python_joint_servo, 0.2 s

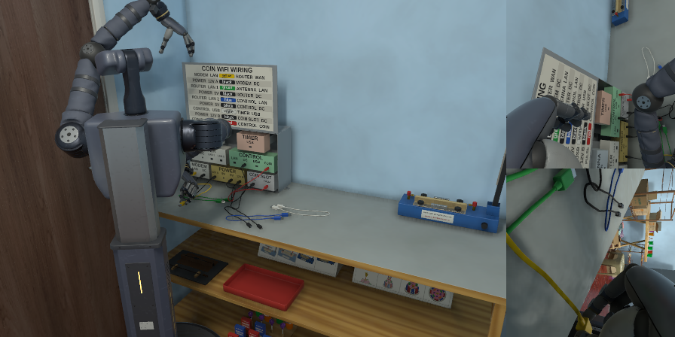R joints 80 8 -121 64 -54 100 -27, 396 -72 806, -59 36 -72, -47 -88 -5, 3, tips 15 33 124, 16 59 126, 7 43 69, -10 40 61, -21 40 55. L joints 143 -4 -85 42 -46 96 156, 423 -93 1450, 15 16 -97, -13 98 14, 96, tips 15 12 123, 21 -106 124, 4 -106 125, -13 -107 122, -28 -104 102. Torso joints 700. Base. Camera -1350 -373 1599, 94 -1 -35, -2 -100 -3
right.servo_j([1.390, 0.137, -2.105, 1.110, -0.948, 1.753, -0.477])
right.gripper.move(0.003)
right.move_thumb(0.015, 0.033, 0.124)
right.move_index(0.016, 0.059, 0.126)
right.move_middle(0.007, 0.043, 0.069)
right.move_ring(-0.010, 0.040, 0.061)
right.move_little(-0.021, 0.040, 0.055)
left.servo_j([2.493, -0.061, -1.488, 0.730, -0.811, 1.683, 2.724])
left.gripper.move(0.096)
left.move_thumb(0.015, 0.012, 0.123)
left.move_index(0.021, -0.106, 0.124)
left.move_middle(0.004, -0.106, 0.125)
left.move_ring(-0.013, -0.107, 0.122)
left.move_little(-0.028, -0.104, 0.102)
torso.move(0.700)
base.move(0.000, 0.000, 0.000)

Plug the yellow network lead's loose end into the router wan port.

right.servo_j([1.434, 0.263, -2.052, 1.245, -0.905, 1.655, -0.402])
right.gripper.move(0.000)
right.move_thumb(0.017, 0.052, 0.118)
right.move_index(0.019, 0.041, 0.119)
right.move_middle(0.007, 0.043, 0.066)
right.move_ring(-0.010, 0.040, 0.059)
right.move_little(-0.021, 0.040, 0.053)
left.servo_j([2.494, -0.062, -1.488, 0.729, -0.811, 1.684, 2.724])
